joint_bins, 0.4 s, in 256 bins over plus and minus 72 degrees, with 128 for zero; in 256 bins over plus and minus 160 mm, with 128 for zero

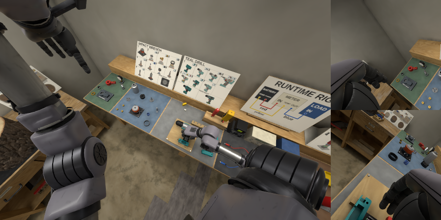R joints -39 25 123 27 -44 -10, 266 -316 913, -1 2 -100, 94 34 0, 28, tips 15 25 124, 22 68 125, 5 69 125, -11 40 66, -27 38 59. L joints 83 -23 67 162 115 -170, 621 -50 1498, 0 0 -100, -100 0 0, 96, tips 15 12 123, 26 -105 124, 5 -106 125, -16 -106 122, -40 -102 103. Torso joints 789. Base. Head -42 61. Camera 209 -44 1725, 36 -33 -87, -67 -74 0

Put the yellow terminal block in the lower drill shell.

127 129 130 127 127 130 75 128 128 128 128 128 128 128 128 128 128 128 128 128 128 128 128 128 128 128 128 128 255 128 128 128 128 128 128 128 128 128 128 128 128 128 128 128 128 128 128 128 128 128
